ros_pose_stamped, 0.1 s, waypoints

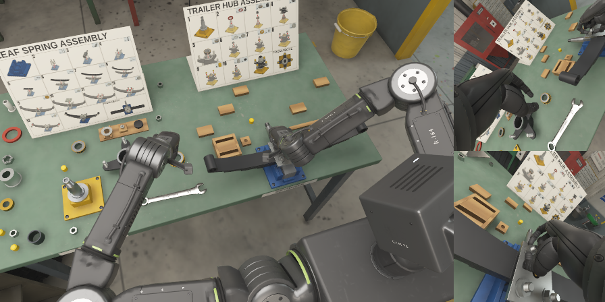R 478 -3 95, 8 -1 -100, 99 -14 8, 5, tips 11 27 90, 16 53 92, 6 38 53, -8 36 47, -18 35 42. L 453 309 233, 1 0 -100, -91 42 -1, 6, tips 12 -26 104, 13 -52 105, 5 -36 63, -8 -34 56, -18 -33 50. Base. Camera 39 318 988, 45 -17 -88, -30 -95 3
right_pose: {position: {x: 0.4781, y: -0.0029, z: 0.0953}, orientation: {x: 0.755, y: 0.655, z: 0.028, w: 0.031}}
right_gripper: {position: 0.0055}
right_thumb: {thumb_x: 0.0105, thumb_y: 0.0270, thumb_z: 0.0905}
right_index: {index_x: 0.0159, index_y: 0.0525, index_z: 0.0916}
right_middle: {middle_x: 0.0056, middle_y: 0.0377, middle_z: 0.0530}
right_ring: {ring_x: -0.0081, ring_y: 0.0359, ring_z: 0.0471}
right_little: {little_x: -0.0184, little_y: 0.0352, little_z: 0.0424}
left_pose: {position: {x: 0.4529, y: 0.3088, z: 0.2325}, orientation: {x: -0.539, y: 0.842, z: -0.002, w: 0.002}}
left_gripper: {position: 0.0056}
left_thumb: {thumb_x: 0.0124, thumb_y: -0.0260, thumb_z: 0.1042}
left_index: {index_x: 0.0129, index_y: -0.0519, index_z: 0.1050}
left_middle: {middle_x: 0.0054, middle_y: -0.0364, middle_z: 0.0625}
left_ring: {ring_x: -0.0081, ring_y: -0.0337, ring_z: 0.0557}
left_little: {little_x: -0.0177, little_y: -0.0329, little_z: 0.0498}
base: {forward: 0.0000, left: 0.0000, turn_left: 0.000}

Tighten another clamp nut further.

right_pose: {position: {x: 0.4782, y: -0.0059, z: 0.0926}, orientation: {x: 0.783, y: 0.621, z: 0.025, w: 0.032}}
right_gripper: {position: 0.0000}
right_thumb: {thumb_x: 0.0209, thumb_y: 0.0506, thumb_z: 0.0752}
right_index: {index_x: 0.0208, index_y: 0.0289, index_z: 0.0743}
right_middle: {middle_x: 0.0056, middle_y: 0.0378, middle_z: 0.0530}
right_ring: {ring_x: -0.0083, ring_y: 0.0342, ring_z: 0.0489}
right_little: {little_x: -0.0181, little_y: 0.0353, little_z: 0.0422}
left_pose: {position: {x: 0.4541, y: 0.3085, z: 0.2321}, orientation: {x: -0.536, y: 0.844, z: -0.001, w: 0.002}}
left_gripper: {position: 0.0048}
left_thumb: {thumb_x: 0.0120, thumb_y: -0.0262, thumb_z: 0.1046}
left_index: {index_x: 0.0125, index_y: -0.0525, index_z: 0.1051}
left_middle: {middle_x: 0.0053, middle_y: -0.0362, middle_z: 0.0618}
left_ring: {ring_x: -0.0082, ring_y: -0.0336, ring_z: 0.0549}
left_little: {little_x: -0.0173, little_y: -0.0329, little_z: 0.0498}
base: {forward: -0.0001, left: -0.0001, turn_left: 0.000}
